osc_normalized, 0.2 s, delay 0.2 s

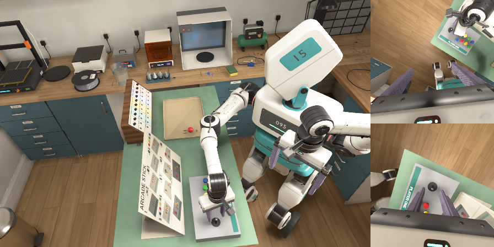R 567 1 923, 0 0 -100, 91 -41 0, 49. L 404 176 1224, 0 0 -100, 0 -100 0, 128. Base. Camera 924 288 1951, -45 -53 -72, -71 70 -7

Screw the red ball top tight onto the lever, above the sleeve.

[-0.146, -0.216, 0.095, -0.008, 0.004, 0.049, 0.24, 0.000, 0.000, 0.000, 0.000, 0.000, 0.000, -1.00, 0.000, 0.000, 0.000]
